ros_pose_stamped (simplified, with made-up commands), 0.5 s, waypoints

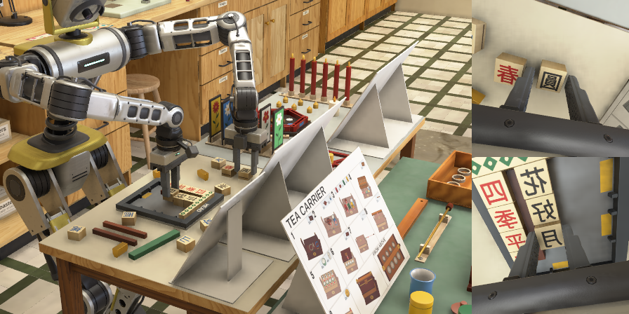R 392 -30 42, -1 0 -100, 10 -99 0, 31. L 464 213 29, 0 0 -100, 99 16 0, 41. Base. Camera 1509 -1317 879, -53 75 -40, 82 58 0
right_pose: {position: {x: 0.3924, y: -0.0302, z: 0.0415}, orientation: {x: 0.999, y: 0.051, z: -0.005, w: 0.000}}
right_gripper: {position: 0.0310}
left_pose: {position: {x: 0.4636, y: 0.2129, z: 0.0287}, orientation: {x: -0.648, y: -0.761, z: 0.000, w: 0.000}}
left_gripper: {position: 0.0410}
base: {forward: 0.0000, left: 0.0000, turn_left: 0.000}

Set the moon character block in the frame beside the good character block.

right_pose: {position: {x: 0.3935, y: -0.0294, z: 0.0345}, orientation: {x: 0.999, y: 0.052, z: -0.004, w: 0.000}}
right_gripper: {position: 0.0240}
left_pose: {position: {x: 0.4637, y: 0.2126, z: 0.0283}, orientation: {x: -0.648, y: -0.761, z: 0.000, w: -0.001}}
base: {forward: -0.0004, left: 0.0001, turn_left: -0.001}
